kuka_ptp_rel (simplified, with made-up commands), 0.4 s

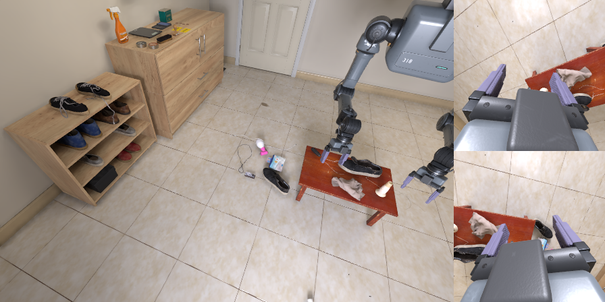R joints -2 3 -9 103 -9 -87 -11, 464 -191 584, 24 0 -97, 48 -87 12, 94. L joints 0 4 -6 101 -29 -86 6, 465 189 583, 24 0 -97, -49 -87 -12, 94. Torso joints 250. Base. Camera 1384 -328 1405, -61 -32 -72, -49 87 3

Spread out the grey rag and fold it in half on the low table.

R: PTP_REL {A1 -0.03, A2 0.07, A3 -0.08, A4 -0.16, A5 0.02, A6 0.21, A7 0.07}
L: PTP_REL {A1 -0.05, A2 0.11, A3 -0.52, A4 -0.08, A5 2.10, A6 0.12, A7 -1.57}
SET_torso({t1 -35.8})
